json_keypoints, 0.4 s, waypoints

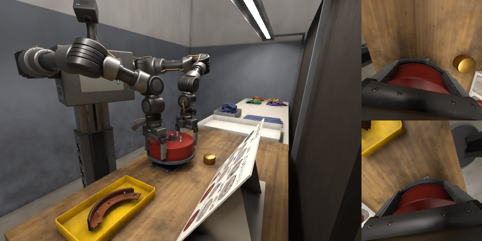R 481 64 82, 0 0 -100, -100 -2 0, 110. L 477 267 82, 0 0 -100, 100 2 0, 110. Base. Camera 1054 -337 425, -69 67 -27, 69 72 2
{"right": {"points": [480.8, 63.9, 201.8, 545.6, 65.5, 81.7, 415.6, 62.9, 81.9]}, "left": {"points": [477.2, 267.6, 202.1, 541.7, 268.4, 81.8, 411.7, 265.7, 82.3]}, "base": [0.0, 0.0, 0.000]}

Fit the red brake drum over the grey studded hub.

{"right": {"points": [478.1, 49.8, 207.2, 543.0, 53.8, 87.3, 413.3, 52.1, 87.2]}, "left": {"points": [474.7, 279.2, 206.8, 539.9, 276.9, 86.9, 409.9, 275.2, 86.7]}}
